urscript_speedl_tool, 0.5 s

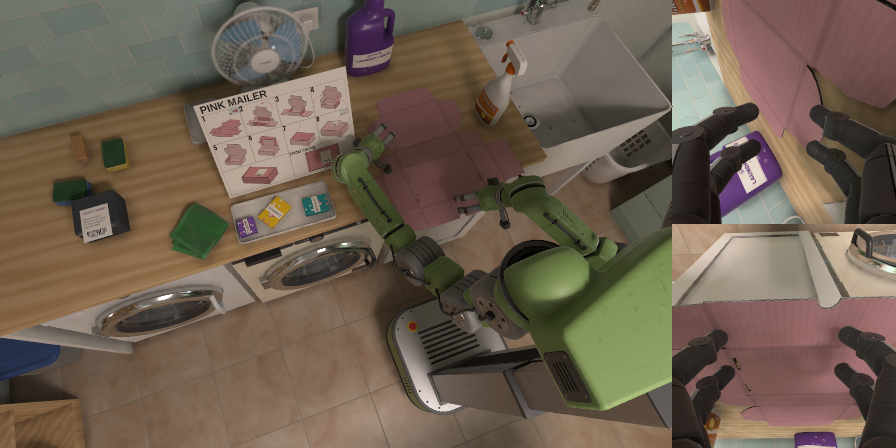R 443 1078 509, -13 91 39, -94 0 -33, 94, tips 19 -55 147, 18 55 147, -18 55 147, -18 -55 147. L 168 1066 707, 45 52 72, -48 83 -30, 43, tips 18 29 147, 18 -30 147, -18 -29 147, -18 29 147. Base. Camera 2021, 2 93 36, 100 -2 0

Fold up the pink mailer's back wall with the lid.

speedl(in_tool([0.001, 0.001, -0.001, 0.00, 0.00, 0.00]), a=5) # right
rq_move(64) # right
set_thumb([0.000, 0.000, 0.000]) # right
set_index([0.000, 0.000, 0.000]) # right
set_middle([0.000, 0.000, 0.000]) # right
set_ring([0.000, 0.000, 0.000]) # right
speedl(in_tool([-0.004, 0.012, 0.009, 0.00, 0.00, 0.00]), a=5) # left
rq_move(168) # left
set_thumb([0.000, 0.000, 0.000]) # left
set_index([0.000, 0.000, 0.000]) # left
set_middle([0.000, 0.000, 0.000]) # left
set_ring([0.000, 0.000, 0.000]) # left
set_base([0.000, 0.000, 0.000])
